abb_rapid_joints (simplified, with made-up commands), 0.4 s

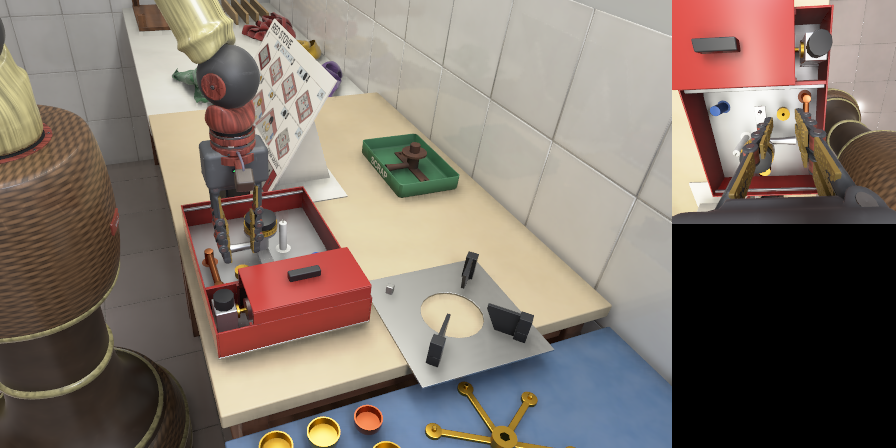R joints 28 8 39 102 0 30 -131, 451 -224 90, 0 0 -100, -98 -22 0, 36. Torso joints 250. Base. Camera 473 -925 632, 15 80 -58, 99 -15 5
MoveAbsJ [28.3,8.5,38.7,102.1,0.3,30.2,-131.2], v10, fine, tool0;
g_MoveTo 35.6;
Set_torso [250.1];
Set_base [0.0,0.0,0.0];

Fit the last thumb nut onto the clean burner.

MoveAbsJ [28.1,10.5,40.0,101.2,0.3,27.9,-131.0], v60, fine, tool0;
Set_base [-0.1,0.0,0.0];
